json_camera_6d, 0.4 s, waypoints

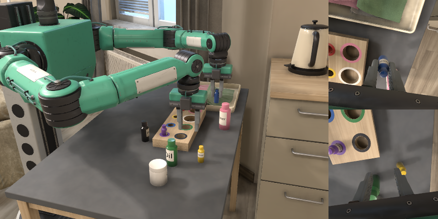R 79 54 966, 4 91 41, 95 9 -29, 43. L 213 -63 1215, 4 91 41, 95 9 -29, 20. Base. Camera 1355, -4 -91 -41
{"right": {"position": [0.079, 0.054, 0.966], "rotation": [0.302, -0.401, 0.865, 0.953, 0.089, -0.291], "gripper": 0.043}, "left": {"position": [0.213, -0.063, 1.215], "rotation": [0.302, -0.398, 0.866, 0.953, 0.089, -0.291], "gripper": 0.020}, "base": [0.000, 0.000, 0.000]}

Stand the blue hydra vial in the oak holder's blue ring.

{"right": {"position": [0.108, 0.081, 0.944], "rotation": [0.302, -0.393, 0.869, 0.953, 0.087, -0.292], "gripper": 0.043}, "left": {"position": [0.153, -0.058, 1.197], "rotation": [0.306, -0.398, 0.865, 0.951, 0.100, -0.291], "gripper": 0.015}, "base": [0.000, -0.001, 0.000]}
